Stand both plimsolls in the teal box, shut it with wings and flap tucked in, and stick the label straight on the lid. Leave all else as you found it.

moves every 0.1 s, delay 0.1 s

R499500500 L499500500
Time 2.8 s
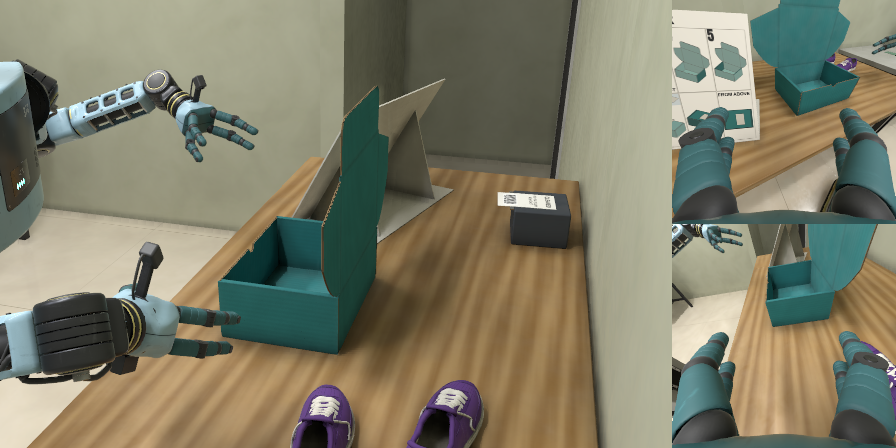C523 R452616450524544587594512467112t519434631i519566631m481566631r481434631e363606407 L445611615568534435432496427112t519566631i519434631m481434631r481566631e335616640

R499498500 L499498500
R499493500e500493500 L499493500e500494500
R499486500e500486500 L499486500e500486500
R499478500e500478500 L499478500e500478500
R499472500e500474500 L499472500e500474501
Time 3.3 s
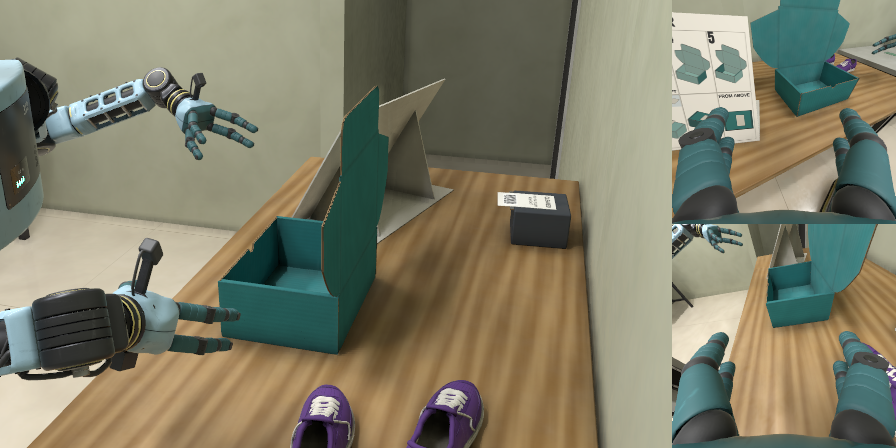C523 R452614450524544587594512467112t519434631i519566631m481566631r481434631e364605407 L445610615568534435432496427112t519566631i519434631m481434631r481566631e335614640

R499467500e501473500 L499467500e501472502
R499468500e501473500 L499468500e501473501
R499470500e501473500 L499470500e501473500
R499472500e500473500 L499472500e500473500
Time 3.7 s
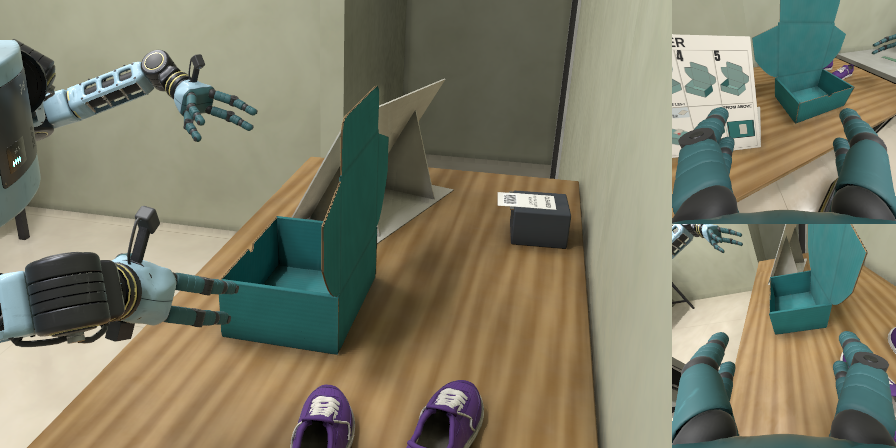C523 R452604450524544587594512467112t519434631i519566631m481566631r481434631e364596407 L445600615568534435432496427112t519566631i519434631m481434631r481566631e335605641

R499473500e500473500 L499473500e500473500
R499474501e500474500 L499474500e500474500
R499474501e500474500 L499474500e500474500
R499474500e500474500 L499475500e500474500
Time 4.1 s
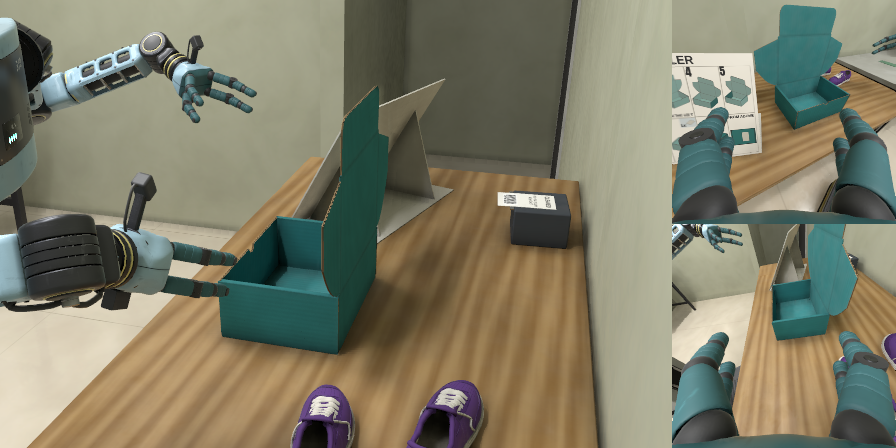C523 R452596450524544587594512467112t519434631i519566631m481566631r481434631e364587407 L445592615568534435432496427112t519566631i519434631m481434631r481566631e335596641

R499474500e500474500 L499475500e500474500
R499474500e500474500 L499474500e500474500
R499474500e500474500 L499473501e500474500
R499474500e500474500 L499473501e500474500
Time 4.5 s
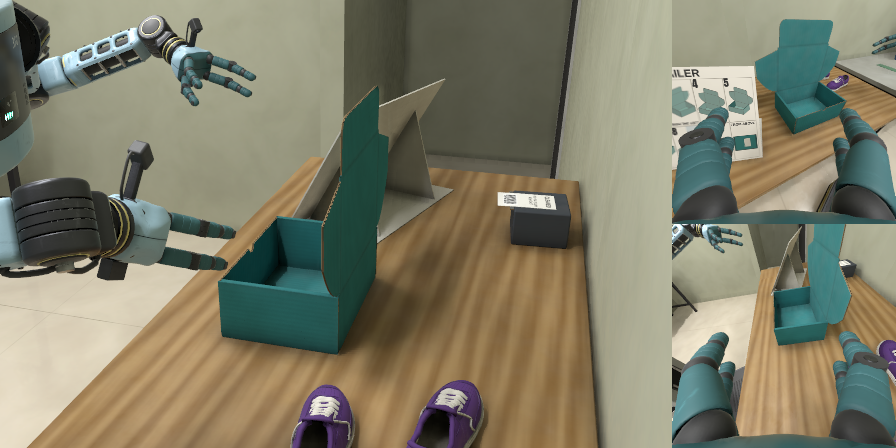C523 R452588450524544587594512467112t519434631i519566631m481566631r481434631e364578407 L445583615568534435432496427112t519566631i519434631m481434631r481566631e335587641

R499475500e500474500 L499475500e500475499
R499479500e499475501 L499480500e499476498
R499486500e499481501 L499487500e499482498
hold
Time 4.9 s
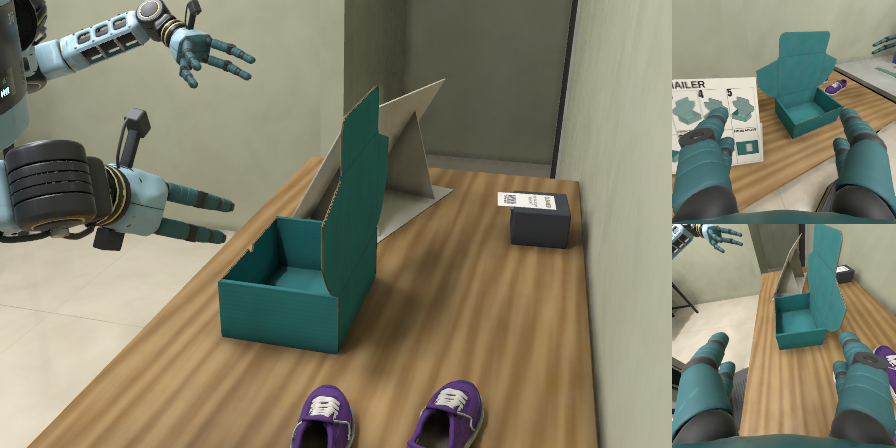C523 R452579450524544587594512467112t519434631i519566631m481566631r481434631e364570407 L445575615568534435432496427112t519566631i519434631m481434631r481566631e335579641

hold
hold
hold
L500499499
L501499498
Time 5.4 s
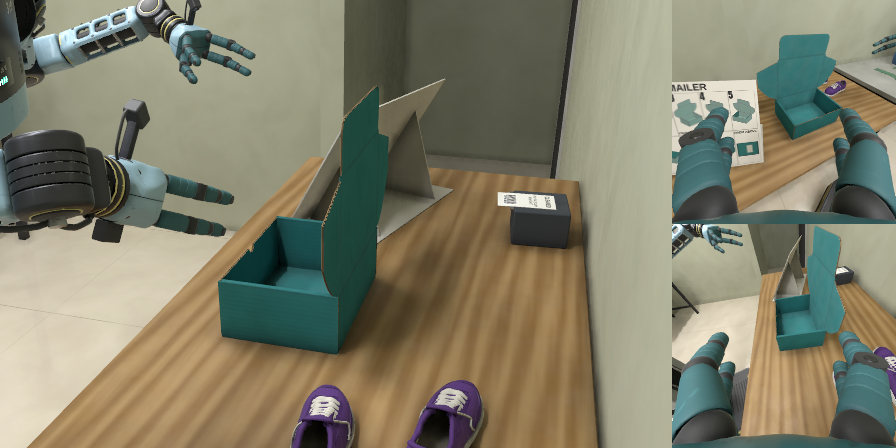C523 R452577450524544587594512467112t519434631i519566631m481566631r481434631e363567407 L445572615568534435432496427112t519566631i519434631m481434631r481566631e335576640

L504499494500501500500e507504500
L507499489500502500500e512507500
L511499483500504500500e518511500
L515499477501505499500e524512500
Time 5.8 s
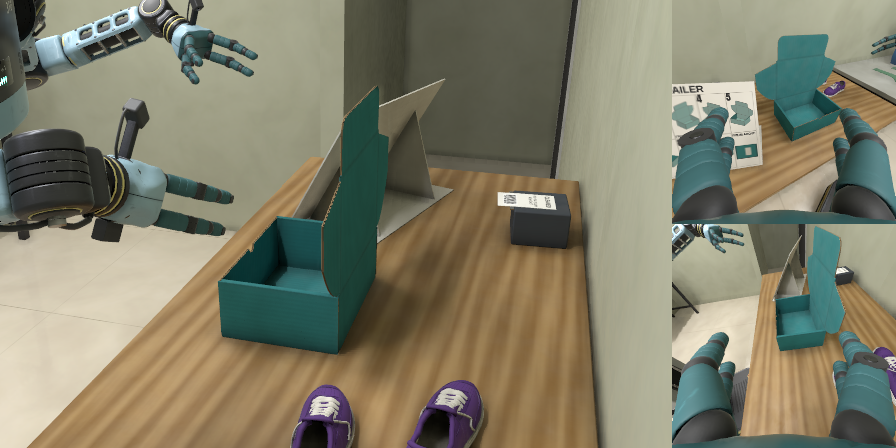C523 R452577450524544587594512467112t519434631i519566631m481566631r481434631e363567407 L446572613567534434431496428112t519566631i519434631m481434631r481566631e337577640

L519497472501506499500e531513500
L522495466503507499500e537513500
L524492460504508499500e543511500
L525490455507508499500e549508500
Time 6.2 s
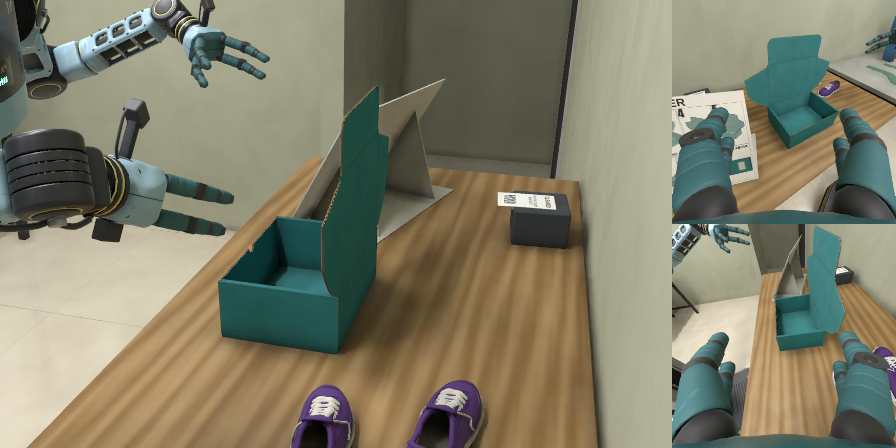C523 R452577450524544587594512467112t519434631i519566631m481566631r481434631e363567407 L452572605563534430427497432112t519566631i519434631m481434631r481566631e346581641

L526486452509508498500e553504499
L525483449511508497500e557498499
L524480449514508496500e559491499
L523478449517507494500e559484499
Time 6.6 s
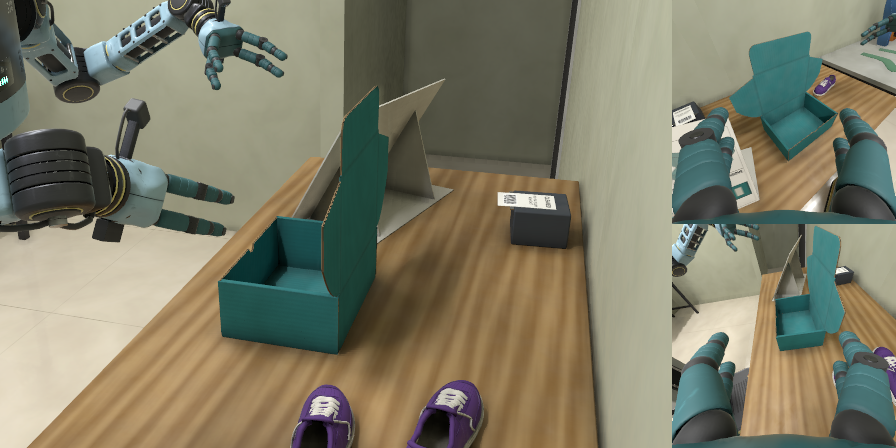C523 R452577450524544587594512467112t519434631i519566631m481566631r481434631e363567407 L462568587556541428420505440112t519566631i519434631m481434631r481566631e364583641

L521477452519505493500e558477499
L520476456521503492500e555470499
L518476463522501491500e550465499
L517476469523499489500e545460499
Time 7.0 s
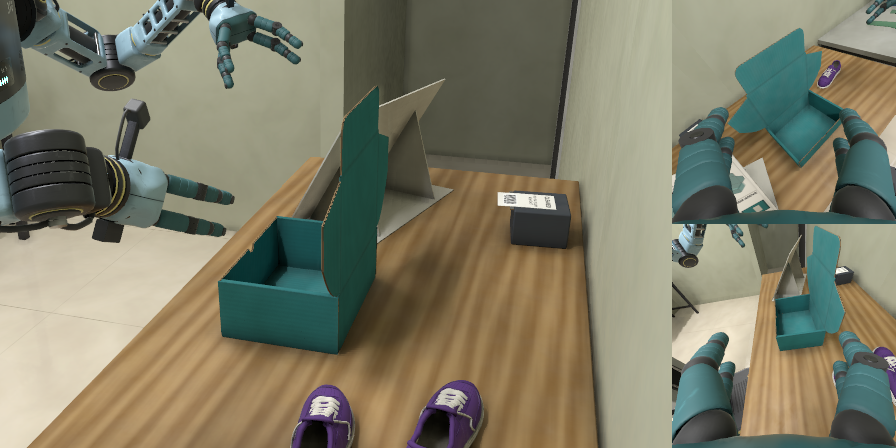C523 R452577450524544587594512467112t519434631i519566631m481566631r481434631e363567407 L470561571555553435417524449112t519566631i519434631m481434631r481566631e383576640

L515476476523497488500e538457499
L514476483522495487500e532457498
L513476489520494487500e526456498
L512477494518493487500e521458497
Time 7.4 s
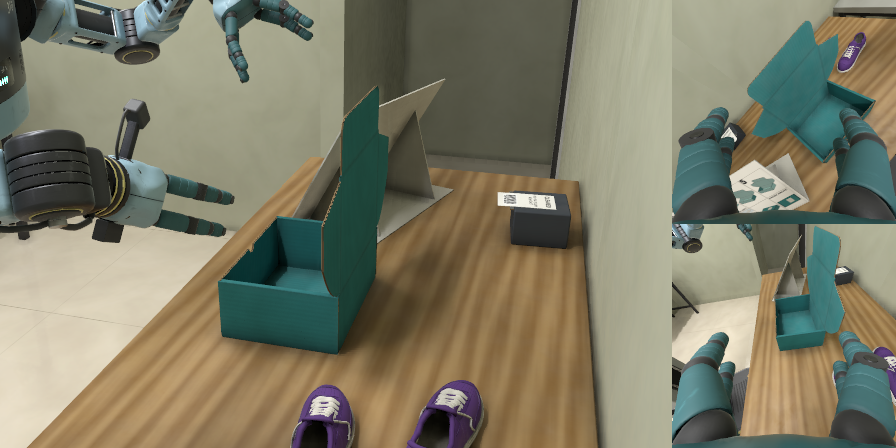C523 R452577450524544587594512467112t519434631i519566631m481566631r481434631e363567407 L475554563565560452424547455112t519566631i519434631m481434631r481566631e397563639

R499499501 L511477498516493488500e515461499
L509479501514493489500e512465497
L507482503511494491500e508472498
L505486503509495492500e504478500
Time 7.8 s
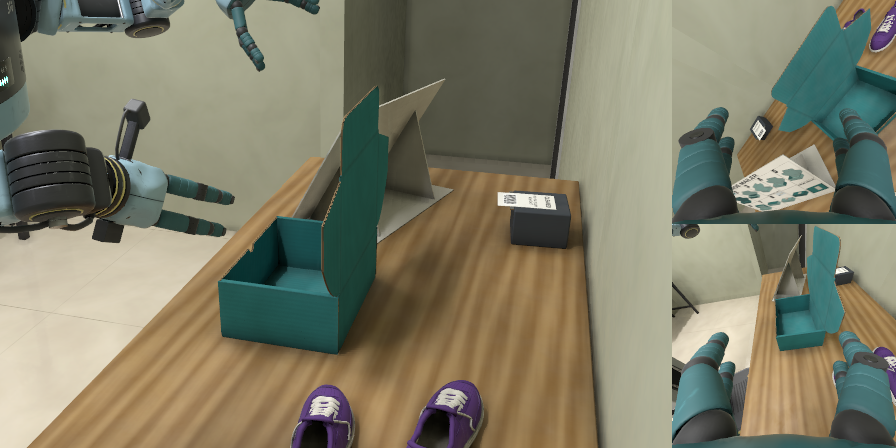C523 R452577450524544587594512467112t519434631i519566631m481566631r481434631e363567407 L480547562576558469435564460112t519566631i519434631m481434631r481566631e403550639

L503490503e502485500
L501494502503498497500
L500497502
hold
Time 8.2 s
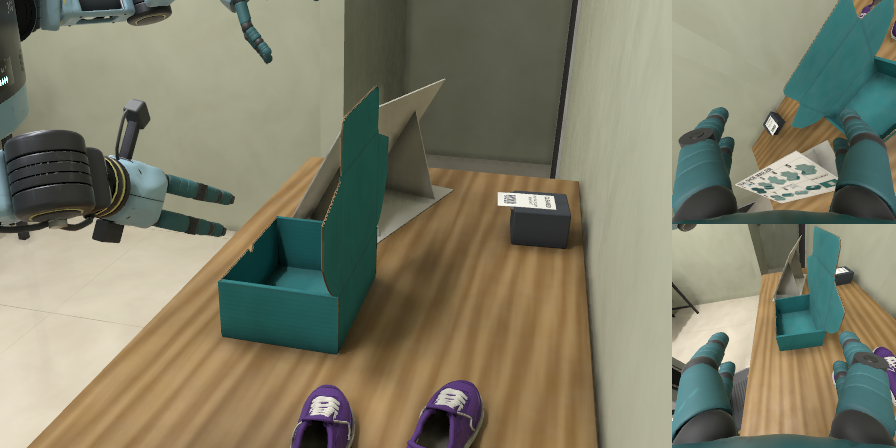C523 R452577450524544587594512467112t519434631i519566631m481566631r481434631e363567407 L481544563580555475440570462112t519566631i519434631m481434631r481566631e404544638

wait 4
L497499501
L497499502
hold
hold
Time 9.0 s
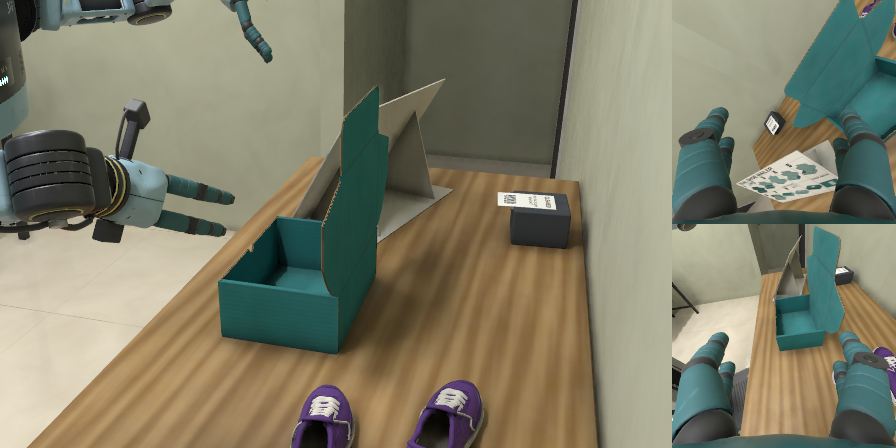C523 R452577450524544587594512467112t519434631i519566631m481566631r481434631e363567407 L481543563580555476440571462112t519566631i519434631m481434631r481566631e404543638

hold
B501499499
B507496492
B517491479
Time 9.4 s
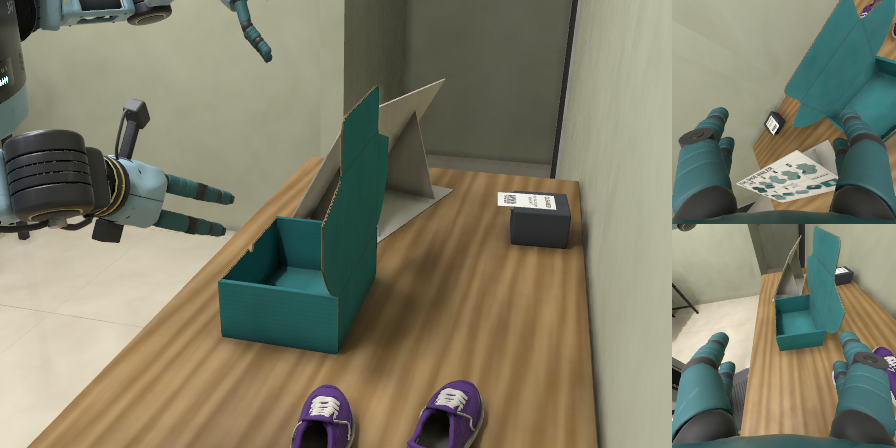C523 R452577450525544587594512467112t519434631i519566631m481566631r481434631e363567407 L481543563580555476440571462112t519566631i519434631m481434631r481566631e404543638

B529485466
B539478454
B546473445
B551471440
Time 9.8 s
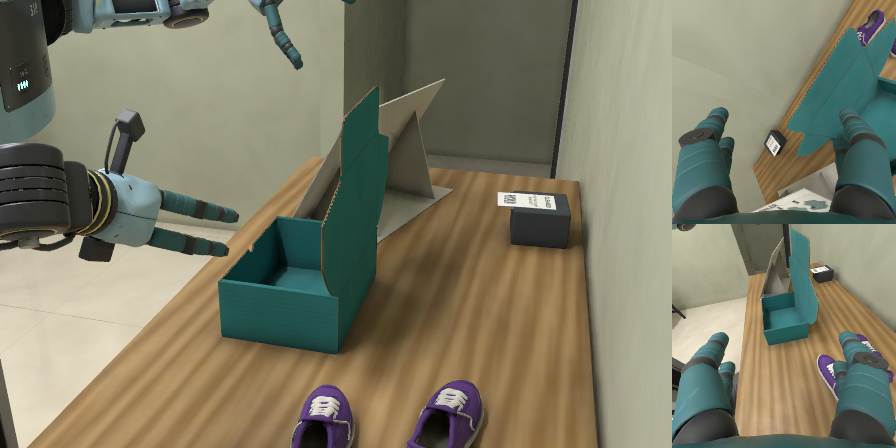C523 R457576434534544583589512457112t519434631i519566631m481566631r481434631e364567401 L498543543577555467436571469112t519566631i519434631m481434631r481566631e426543628

B552470438
B551470439
B547473444
B540477452
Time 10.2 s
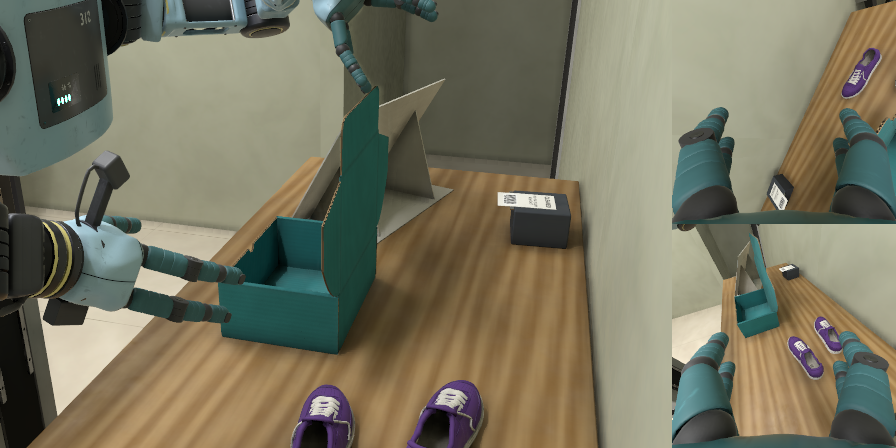C523 R461577407547544577581512443112t519434631i519566631m481566631r481434631e364567390 L520543508571555455432570479112t519566631i519434631m481434631r481566631e465543602

B531482463
B520489476
B509496489
hold
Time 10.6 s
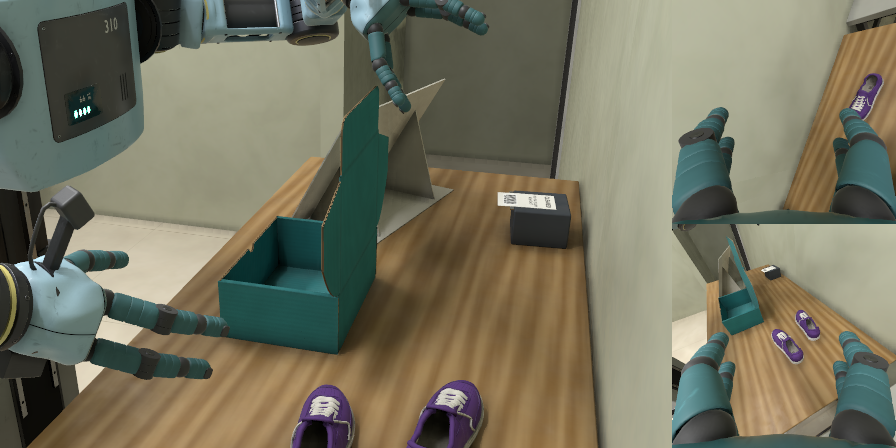C523 R461577387555543571574513434112t519434631i519566631m481566631r481434631e362567383 L531543481565555448430571488112t519566631i519434631m481434631r481566631e488543582

hold
hold
hold
hold
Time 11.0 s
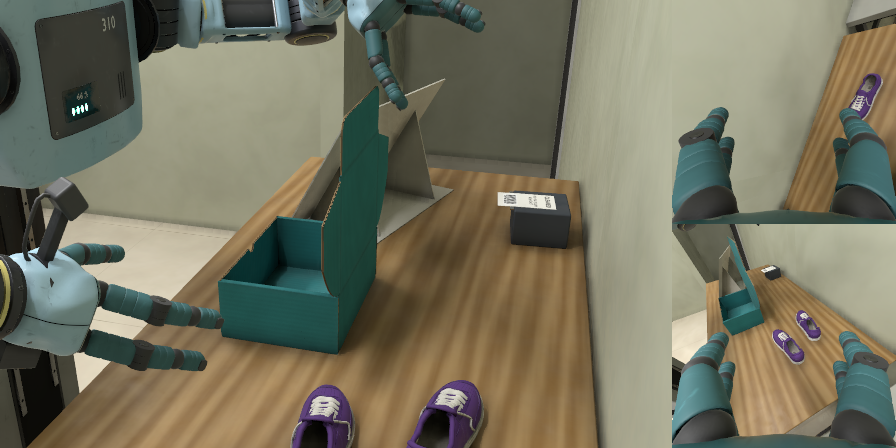C523 R460576389556544571574512434112t519434631i519566631m481566631r481434631e362567383 L530543483565555447430571487112t519566631i519434631m481434631r481566631e488543581

hold
hold
hold
hold
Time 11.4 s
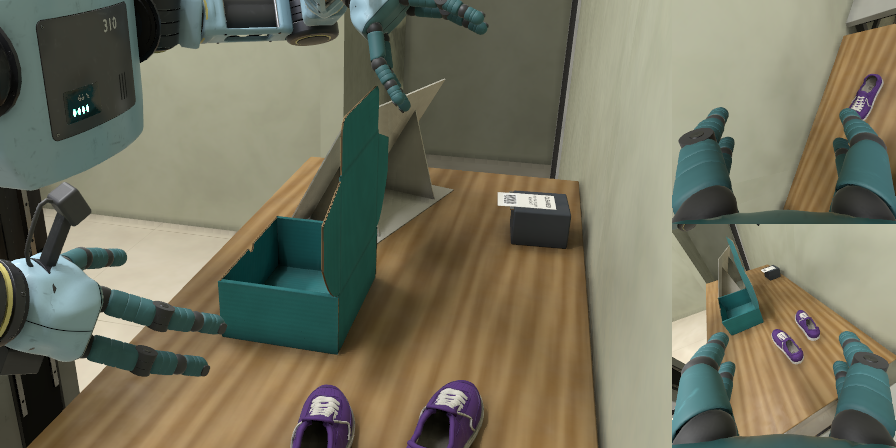C523 R461577388556544571574512434112t519434631i519566631m481566631r481434631e363567383 L531543482565555447430571488112t519566631i519434631m481434631r481566631e488543581

hold
hold
R500500501
R501503502
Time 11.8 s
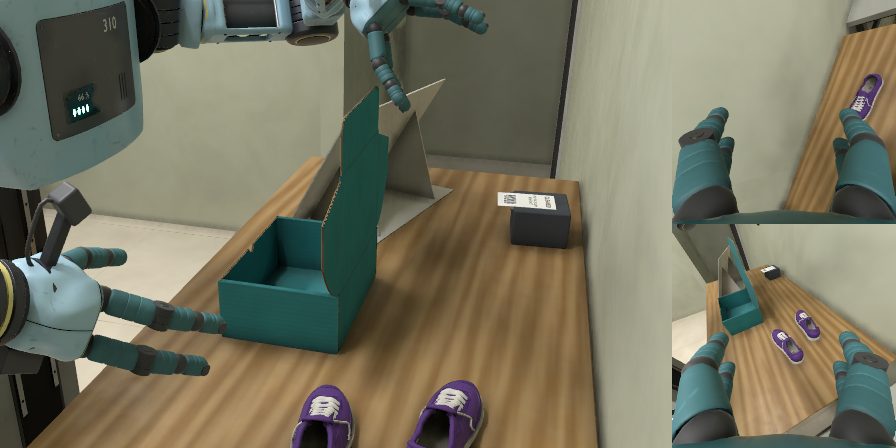C523 R461577388556544571574512434112t519434631i519566631m481566631r481434631e363567383 L531543482565555447430571488112t519566631i519434631m481434631r481566631e488543581

R505510502500501501500e505507501
R511520503500502503500e510513501
R518530505499503504500e515519502
R525538510498503505500e520523503
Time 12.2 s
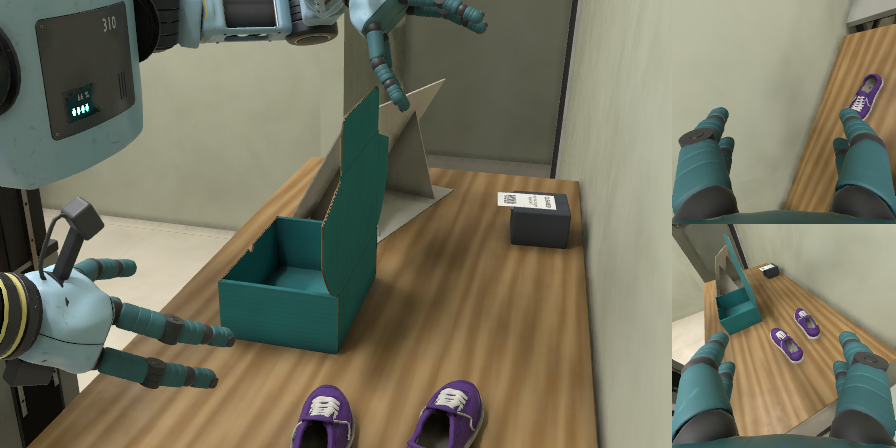C523 R463581389555544570573514433112t519434631i519566631m481566631r481434631e364569383 L531543482565555447430571487112t519566631i519434631m481434631r481566631e488543581

R532544516497503506500e527527504
R539547524496501506500e534528504
R546549533493499506500e542528505
R552547542490497506500e549526505
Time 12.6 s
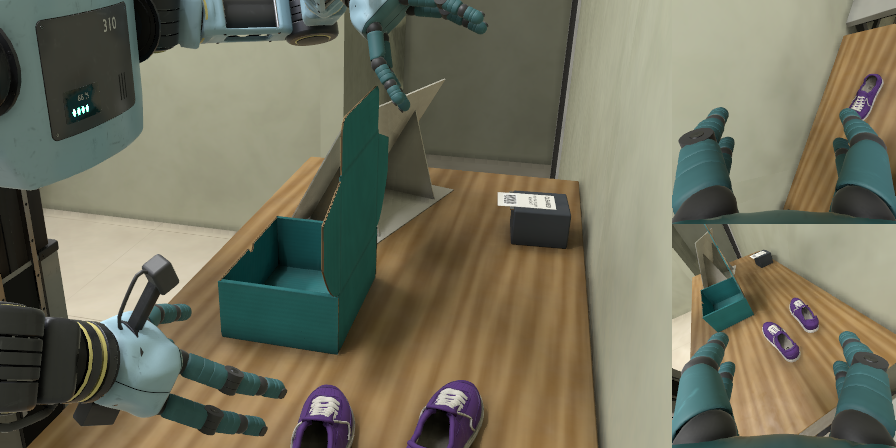C523 R474596394553550568571517432112t519434631i519566631m481566631r481434631e372577384 L531543482565555447430571487112t519566631i519434631m481434631r481566631e488543581

R556543550486495505500e556522505
R558536555482492502500e560516505
R558529557479491500500e563508505
R556521556476490497500e563501505
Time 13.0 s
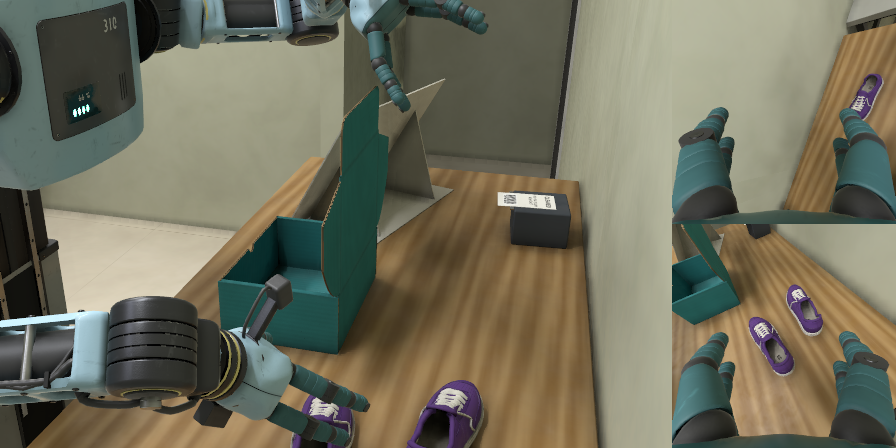C523 R493611409545563563575511435112t519434631i519566631m481566631r481434631e390585385 L531543482565555447430571487112t519566631i519434631m481434631r481566631e488543581

R552514551473489495500e561494505
R547508545472489493500e557488505
R542503537473490491500e551484504
R536499529475491490500e544482504
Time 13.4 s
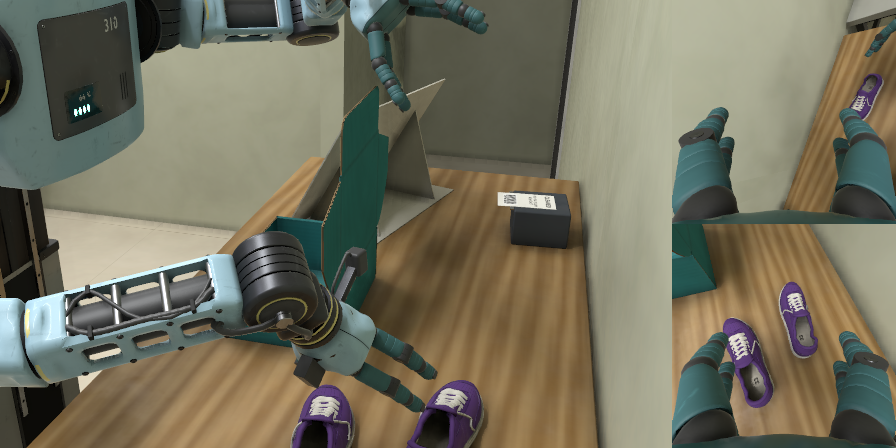C523 R511617426541578548583490445112t519434631i519566631m481566631r481434631e411584387 L531543482565555447430571487112t519566631i519434631m481434631r481566631e488543581

R529497521478492491500e536483503
R522495515482494492500e528485503
R515496509487496494500e520489503
R508497505492498496500e511493502
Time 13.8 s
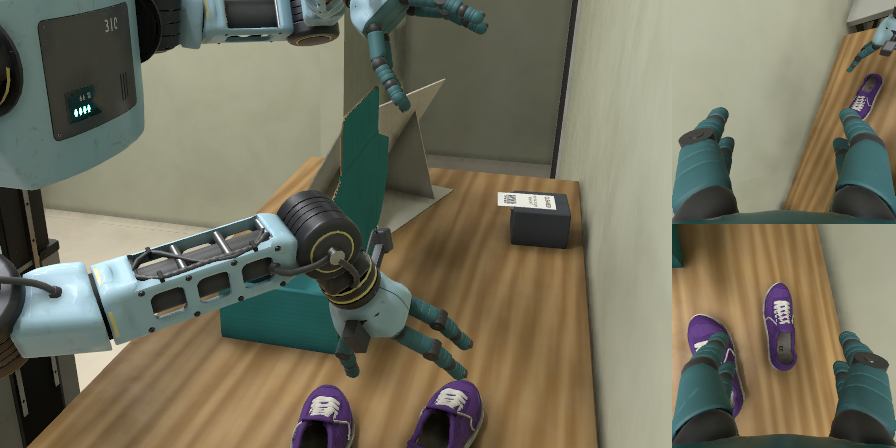C523 R521617432545583532586470458112t519434631i519566631m481566631r481434631e423579388 L531543482565555447430571487112t519566631i519434631m481434631r481566631e488543581

R503498502
hold
hold
hold
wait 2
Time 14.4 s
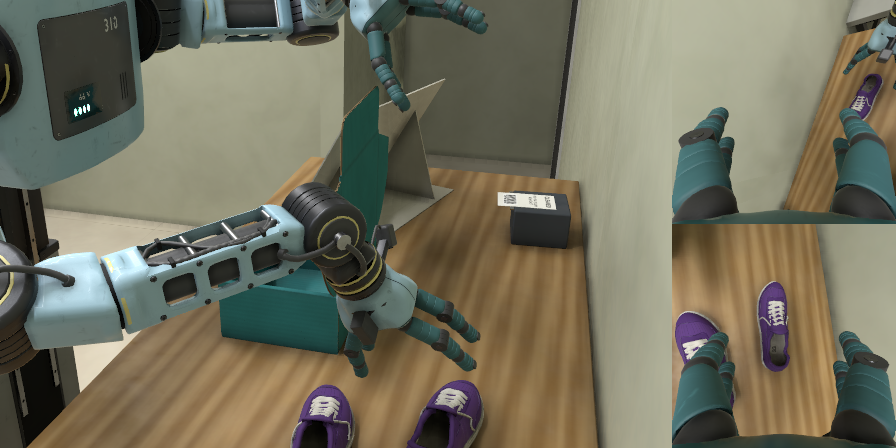C523 R522616433547584528585466461112t519434631i519566631m481566631r481434631e426577388 L531543482565555447430571487112t519566631i519434631m481434631r481566631e488543581

R498499501
hold
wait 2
R501508502t500506500i500494500m500494500r500506500
R504518503t500512500i500488500m500488500r500512500
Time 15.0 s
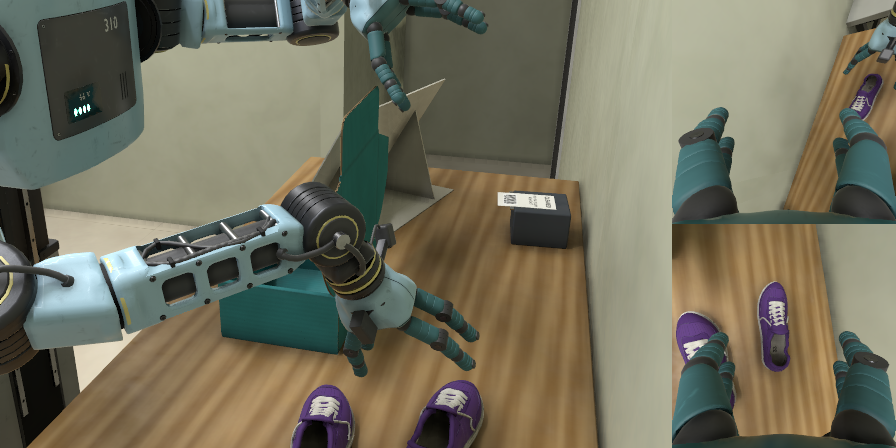C523 R522616433547584528585466460112t519434631i519566631m481566631r481434631e426577388 L531543482565555447430571487112t519566631i519434631m481434631r481566631e488543581

R505526504t500512500
R506528504t500511500i500489500m500489500r500511500
R506527505t500510500i500489500m500489500r500511500
R506528504t500504501i500494501m500494501r500506501
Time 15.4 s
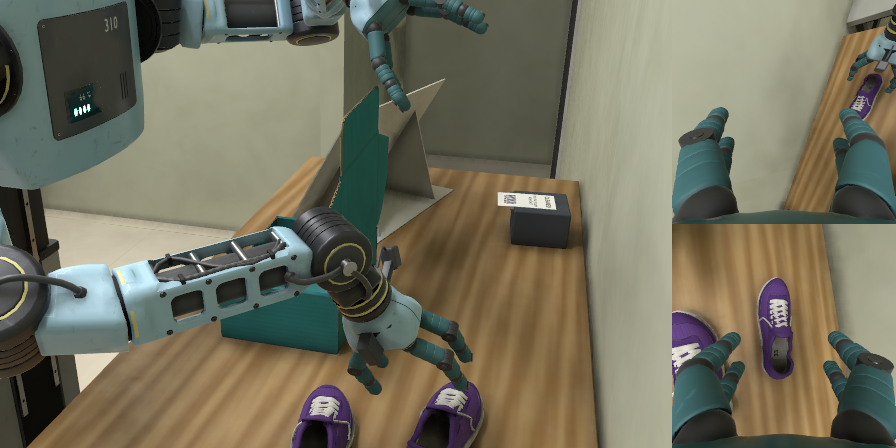C523 R524625434546584528585466461089t519448631i519553631m481553631r481447631e427579390 L531543482565555447430571487112t519566631i519434631m481434631r481566631e488543581

R505528505t500503500i500497500m500497500r500503500
R506528504t500502500i500498500m500498500r500503500
R506527504500499500500t500510500i500487500m500486500r500514500
R506527504t500503499i500497499m500497499r500503499
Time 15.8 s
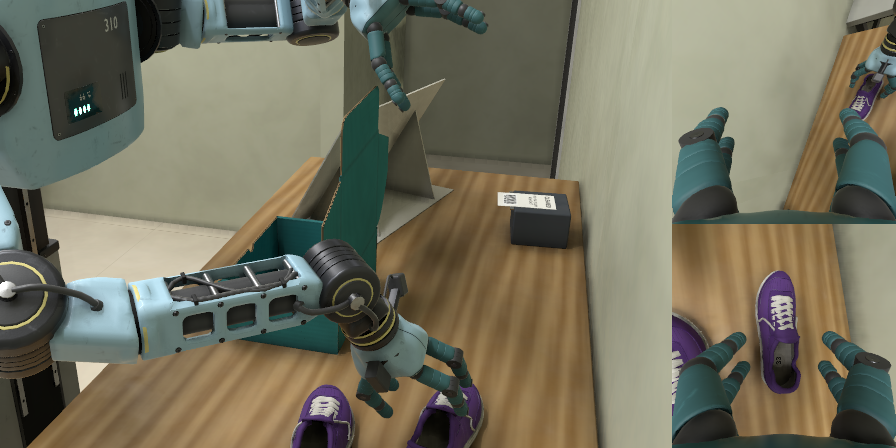C523 R527634435546584528585466461078t519453632i519547632m481547632r481453632e428582394 L531543482565555447430571487112t519566631i519434631m481434631r481566631e488543581

R505526504t500502499i500497499m500497499r500502499
R505526504r500498499
R505525504
R504523504
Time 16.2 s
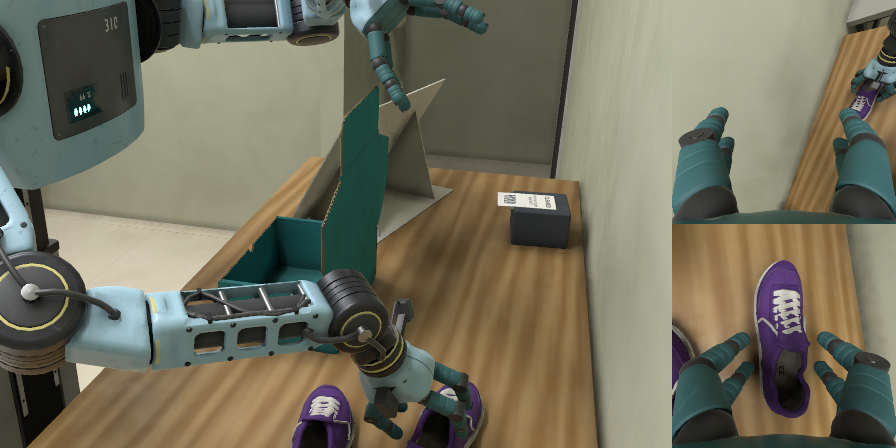C523 R529643437546584529586467461070t519457631i519543631m481543631r481457631e431584399 L531543482565555447430571487112t519566631i519434631m481434631r481566631e488543581

R503515503
hold
hold
R499501500t500506500i500495500m500495500r500506500
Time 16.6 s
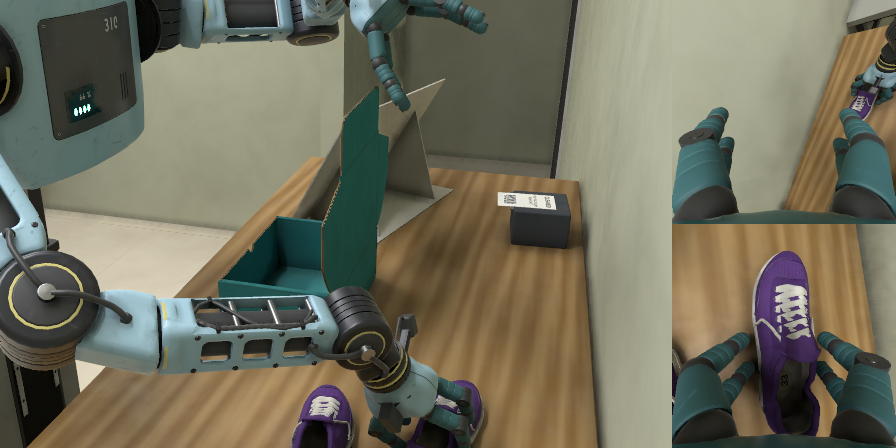C523 R530648438546584529586466461070t519457631i519543631m481543631r481457631e432586402 L531543482565555447430571487112t519566631i519434631m481434631r481566631e488543581

hold
Ri500495500m500495500
Rt500505500i500499500m500500501r500505500
Rt500505500i500501500m500501500r500501500
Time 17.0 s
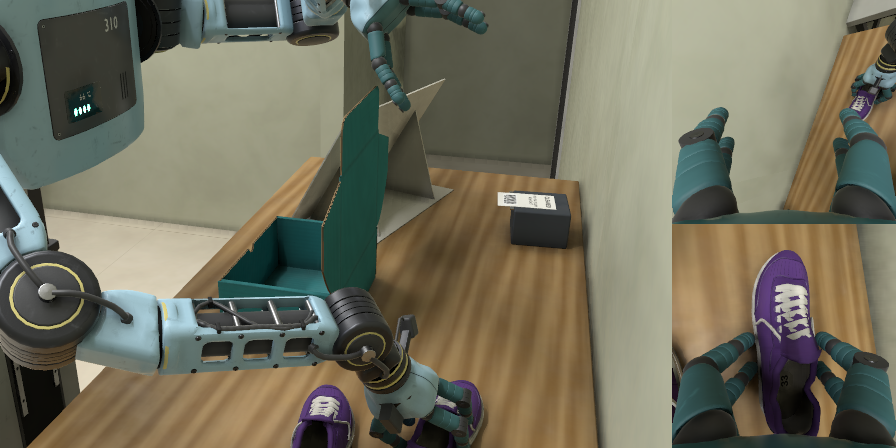C523 R530648438546584529586466461062t519462631i519540631m481540631r481461631e432586402 L531543482565555447430571487112t519566631i519434631m481434631r481566631e488543581

Rt500505500
Rt500505500
Rt500505500i500499500
Rt500505500
Rt500503500i500493500m500493500r500506500
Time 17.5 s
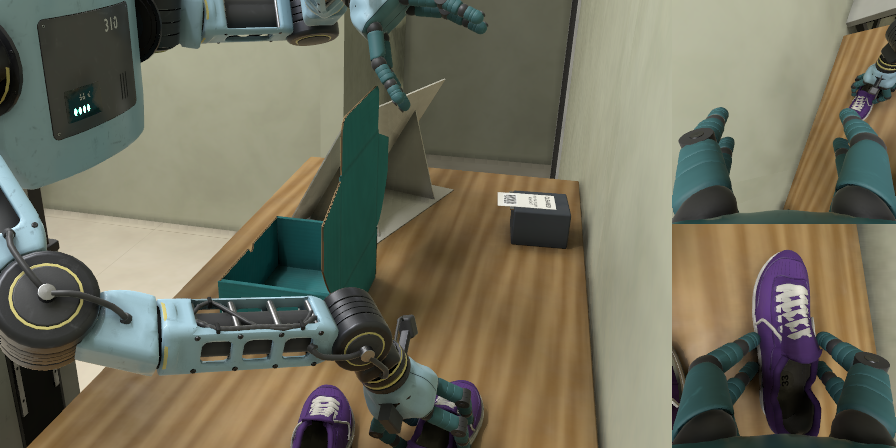C523 R530648438546584529586466461056t519469631i519541631m481542631r481462631e432586402 L531543482565555447430571487112t519566631i519434631m481434631r481566631e488543581

Rt500509498i500482498m500482498r500517498
Rt500515496i500472495m500472495r500527494
Rt500517495i500471494m500471494r500528493
Rm500472495
R499499500
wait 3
R499497500
R499488500
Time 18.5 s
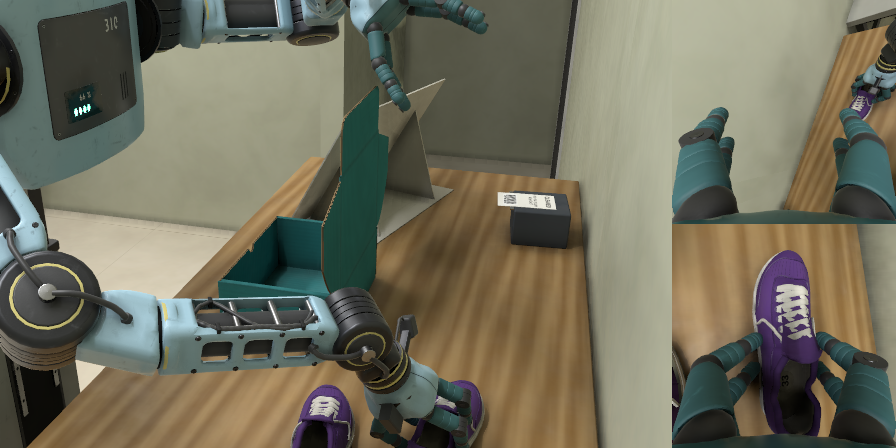C523 R530648438546584529586466461052t519471630i519539631m481539631r481464631e432586402 L531543482565555447430571487112t519566631i519434631m481434631r481566631e488543581

R499476500
R499465500
R499460500
R499458500e503487487
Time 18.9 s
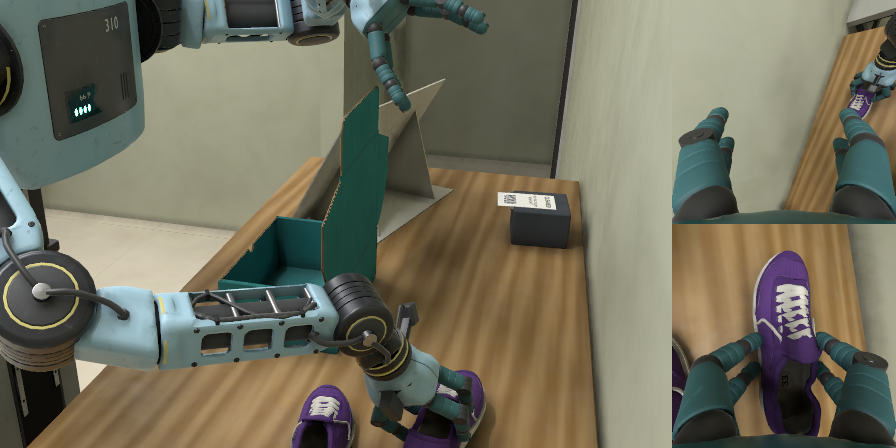C523 R530643437546584529586466461052t519471630i519539631m481539631r481464631e432585400 L531543482565555447430571487112t519566631i519434631m481434631r481566631e488543581

R499459501
R499470500
R499483500
hold
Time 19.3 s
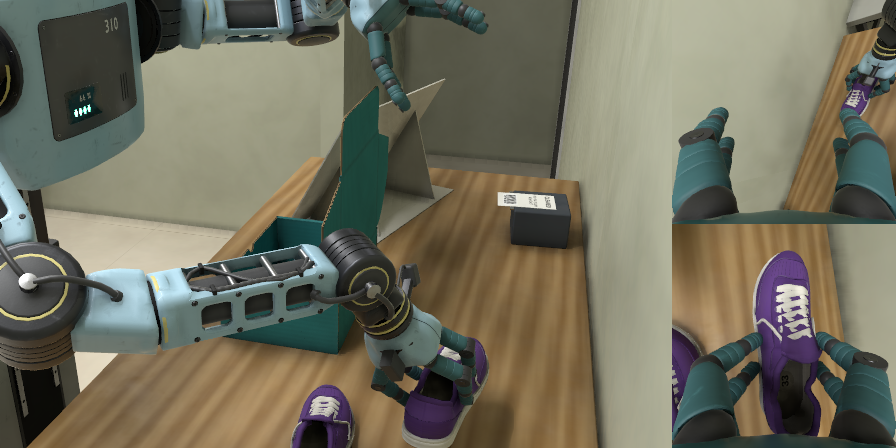C523 R530630438546584529586466461052t519471630i519539631m481539631r481464631e432581396 L531543482565555447430571487112t519566631i519434631m481434631r481566631e488543581

hold
hold
hold
R497485502501500501500
R495471503503500503500
